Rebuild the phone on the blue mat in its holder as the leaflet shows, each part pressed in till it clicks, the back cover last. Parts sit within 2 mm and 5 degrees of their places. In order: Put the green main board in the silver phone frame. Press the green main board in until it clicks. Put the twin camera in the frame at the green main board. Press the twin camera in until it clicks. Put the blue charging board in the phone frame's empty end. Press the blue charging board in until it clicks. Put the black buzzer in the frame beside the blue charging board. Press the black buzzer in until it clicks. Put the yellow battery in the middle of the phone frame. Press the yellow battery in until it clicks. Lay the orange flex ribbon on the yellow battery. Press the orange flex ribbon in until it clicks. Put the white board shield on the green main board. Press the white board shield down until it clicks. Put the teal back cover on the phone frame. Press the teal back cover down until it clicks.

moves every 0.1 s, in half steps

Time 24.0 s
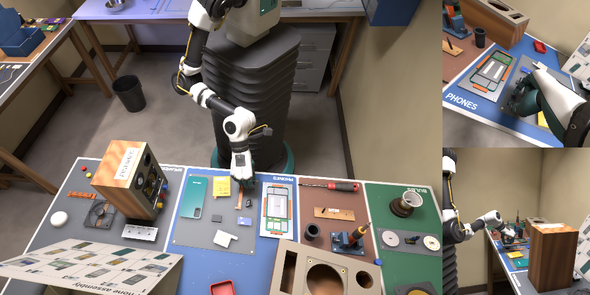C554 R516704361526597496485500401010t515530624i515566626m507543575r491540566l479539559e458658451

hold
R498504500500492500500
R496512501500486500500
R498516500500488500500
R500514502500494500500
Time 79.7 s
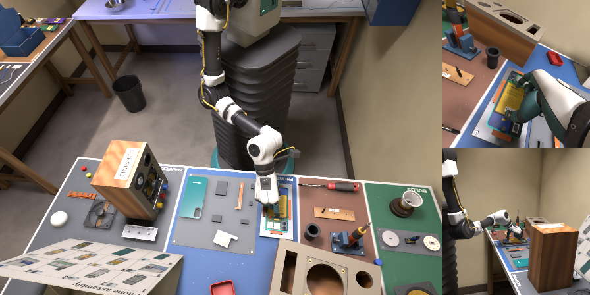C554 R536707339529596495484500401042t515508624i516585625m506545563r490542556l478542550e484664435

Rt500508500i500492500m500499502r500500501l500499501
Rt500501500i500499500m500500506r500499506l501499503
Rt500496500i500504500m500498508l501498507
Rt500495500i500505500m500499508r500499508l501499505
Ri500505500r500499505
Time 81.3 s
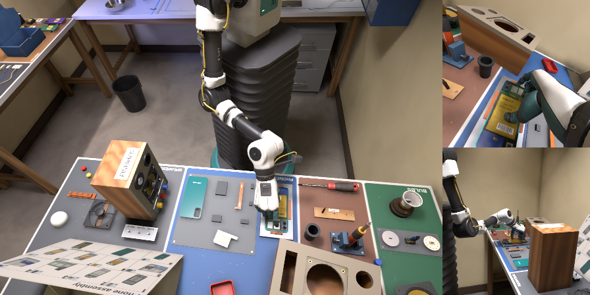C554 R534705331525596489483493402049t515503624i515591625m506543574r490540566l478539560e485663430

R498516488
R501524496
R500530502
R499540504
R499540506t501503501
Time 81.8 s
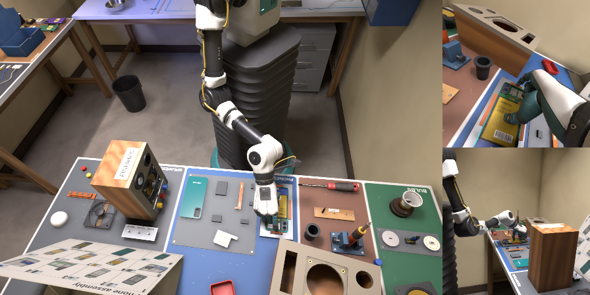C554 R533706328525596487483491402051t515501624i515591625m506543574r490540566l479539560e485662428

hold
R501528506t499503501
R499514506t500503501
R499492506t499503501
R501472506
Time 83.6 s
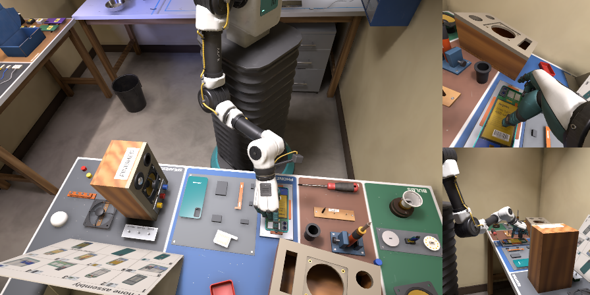C554 R533701329524596487483491402069t515490624i515604624m506543574r490540566l479539560e484662429

hold
hold
hold
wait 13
R494496509500512500500t500510501i499490502
R485498519502524500500t500516500i499481496
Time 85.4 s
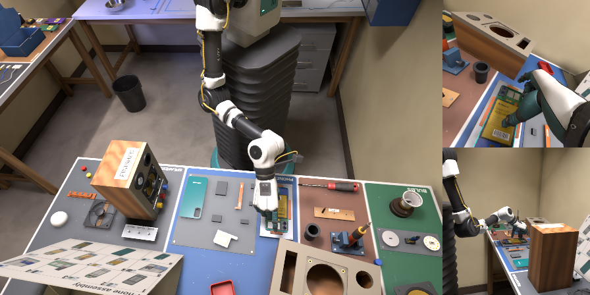C554 R532701330523596486478491403062t515494624i515599625m506543574r490540566l479539560e484662429

R481498528502534500500t500514498i500483495
R481498528502536500500t500511493i501485484
R481498528502536502500t501512486i502488487
R479498528502536502500t501510486i501490491
R479498528502536502500t501511489i501490497
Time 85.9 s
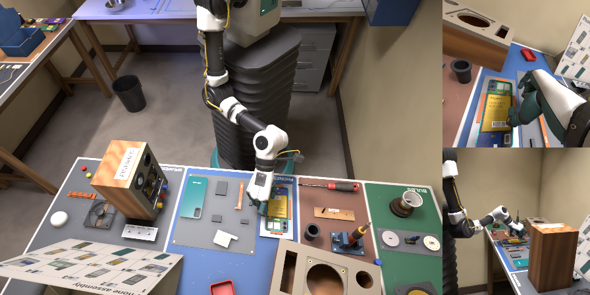C554 R527701336518596481450493414028t516515609i516574608m506543574r490540566l479539560e488664434

R479500528502538500500t501511495i501489499
R479500528502538500500t501509498i501495500
R479500528502536500500t501509500i501496500
R481498528502536500500t500503499i501494498m500500499r500500499l500500499
R480498526502536502500t500497500i500498500m500501500r500500501l500501500
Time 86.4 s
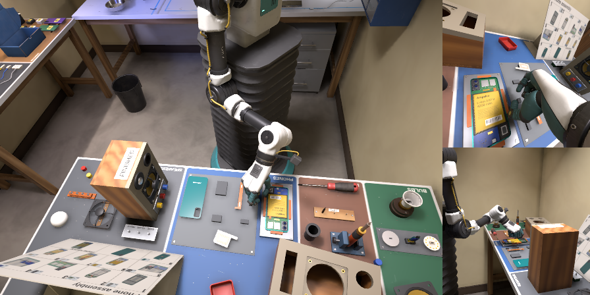C554 R521701343512597477425494434010t517528606i518563607m506543574r490540565l479539559e491665438

R480498526502536502500t500501500r500500501l500501500
R480498526504536499500m500500501l500500501
R479498528504536499500t501504500
R481498528502536500500t501508497i502491497m500500499r500500498l500500499
R481500528502536502500t500501500i500500501m499500500r500500499l500500499
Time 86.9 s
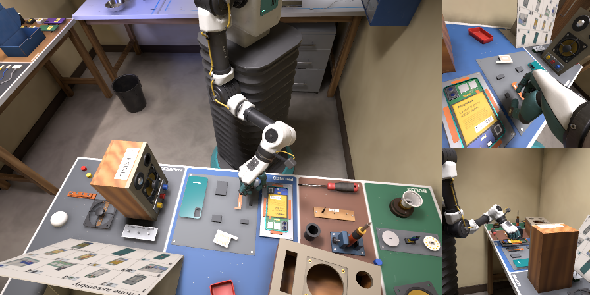C554 R515702349505597477408496460004t518532605i519560606m506544574r490540566l479539559e494665439

R480498526502536502500i499502501
R480498526502536500500r500500501
R478498526502536500500
R478498526504538499500
R478500526504536499500m501500500
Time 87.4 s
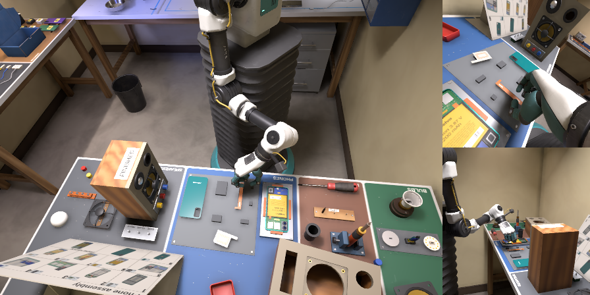C554 R510702355499598478400496491009t517530606i518564608m506544574r490540566l478539559e496665437

R478506526502536500500
R480514526502534502500
R485524521502528502500
R490530514502518500500
R495532507502510500500
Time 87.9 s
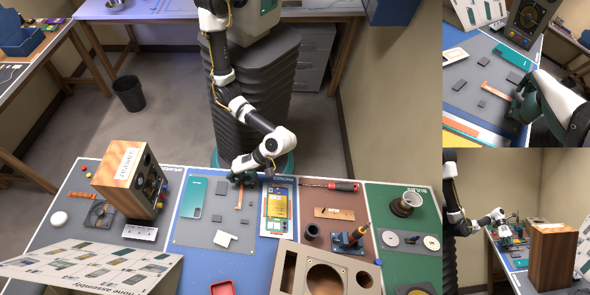C554 R505708360494598481401496514009t517530606i518564608m507544574r490540566l478539559e495664436

R498528502
R500516502
hold
hold
hold
R504504497498500500500
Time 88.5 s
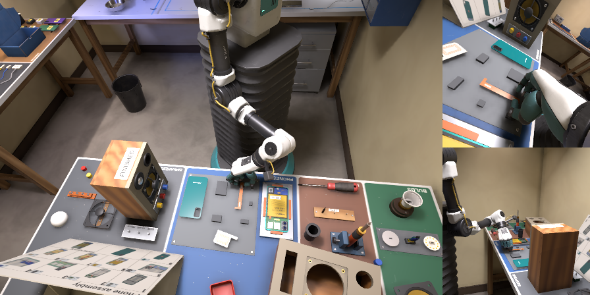C554 R505711360493598481401496515009t517530606i518564608m507544574r490540566l478539559e496664436

R503510495
R503514495
R502512498
hold
hold
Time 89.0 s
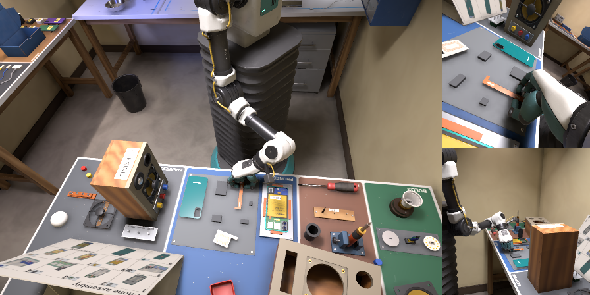C554 R506714359493598481401496515009t517530606i518564608m507544574r490540566l478539559e496664435

hold
Rt500505500i501495500
hold
Ri501495500
Ri500499500
R502498502t500501500
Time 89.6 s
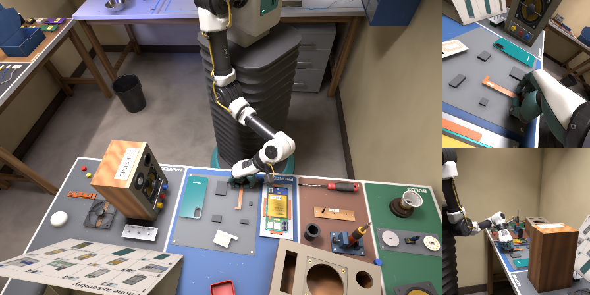C554 R505714359493598481401496515002t517535606i518560609m507544574r490540566l478539559e496664435

Rt500502500
Rt500502500
Rt500503500
hold
Rt500502500
hold
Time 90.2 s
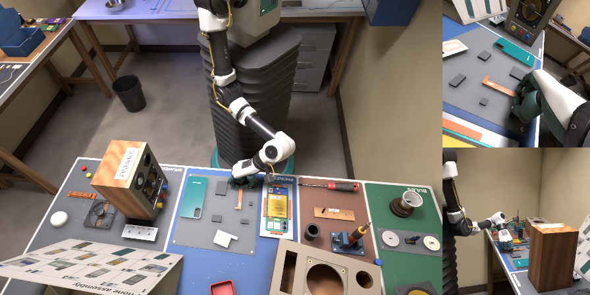C554 R506714359493598481401496515000t517538607i518561609m507544574r490540566l478539559e496664435

Rt500501500
Rt500503500
hold
Rt500499499i500498499
Rt501501498i501495498m500500498r500500498l500500499
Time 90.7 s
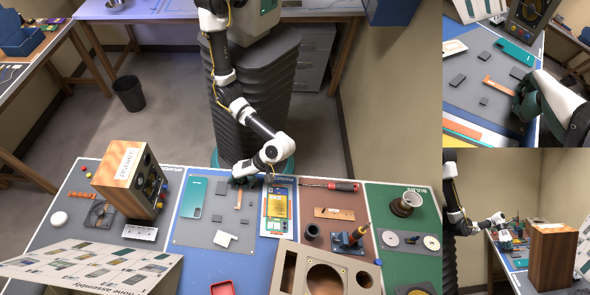C554 R506714359493598481401496515000t517540607i518561609m507544574r490540566l478539559e496664435

Rm500500497r500500497l501500497
Rm500500497r500500497
Rt500502499m500500497r500500497l501500497
Rm500500497r500500497
Rm500500497l500501498
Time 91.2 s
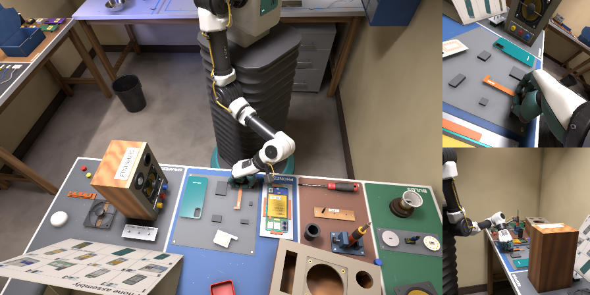C554 R505714359493598481401496515000t518539606i518560609m507544570r490540562l479539555e496664435

hold
R502496500i500496498m500500498r500501498l500501499
R502494500
R502490500
R506476499
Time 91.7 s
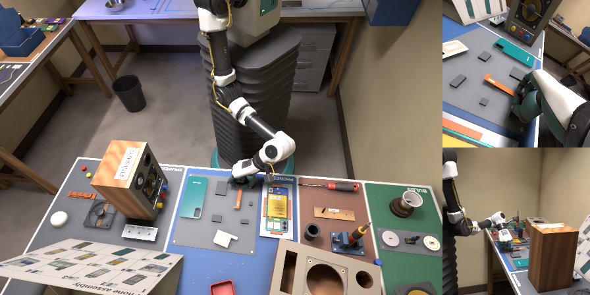C554 R506713359494598481401496515000t518539606i518560608m507544567r490541559l479541554e496664435

R514464498r499501499
R542466486500502500500
R575478475500504500500
R602490466500504500500
R609496462500504500500
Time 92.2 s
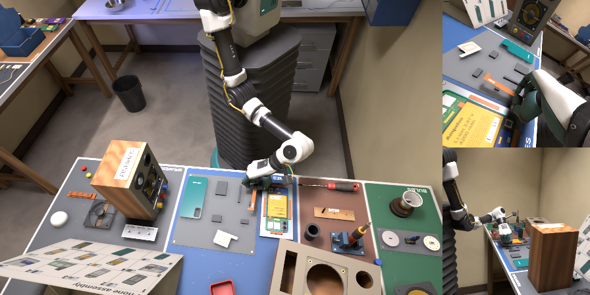C554 R521708354493598481402496517000t518539606i518559608m507544567r490541559l479541554e508661429

R606496465
R594496469500504500500
R567504478
R540512487
R516512497
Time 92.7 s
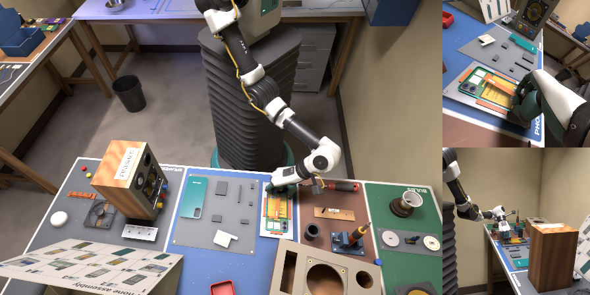C554 R539710347492598481402496519000t518539606i518559608m507544567r490541559l479541554e527651419

hold
hold
hold
hold
R500500502504496499500
R503506504508492499500
